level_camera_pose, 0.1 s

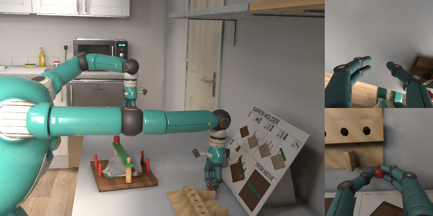R 190 535 1181, -4 100 2, -18 -2 98, 13, tips 0 -16 144, 12 12 146, -12 15 146. L -137 415 1629, -1 100 0, 44 1 -90, 34, tips 0 26 146, 12 -25 147, -12 -25 146. Base. Camera 559, 1 22 98, 100 -3 0
R547634545496600502482498598013t500500500i500500500m500500500 L466604657499600500544501410034t500500500i500500500m500500500 B500500500

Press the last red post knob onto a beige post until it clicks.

R547632545496600502482498598000t500518492i500487494m500483493 L466604657499600500544500410034
